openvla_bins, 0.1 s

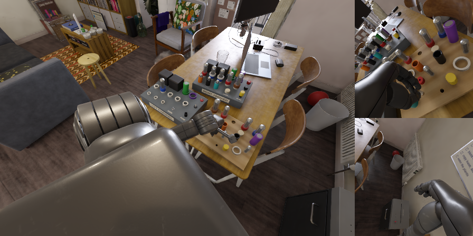R 597 40 113, 0 58 81, 85 -44 31, 96, tips 15 -12 123, 21 106 124, 4 106 125, -13 107 122, -28 104 102. L 178 71 691, 1 58 82, -64 63 -44, 0, tips 15 -39 124, 24 -55 126, 6 -53 125, -10 -40 60, -21 -40 54. Base. Head 58 54. Camera 1452, 0 -58 -81

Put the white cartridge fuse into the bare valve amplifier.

128 128 128 128 128 128 255 128 128 128 128 128 128 128 128 128 128 128 128 128 128 128 116 115 131 128 130 131 0 128 128 128 128 128 128 128 128 128 128 128 128 128 128 128 128 128 128 128 128
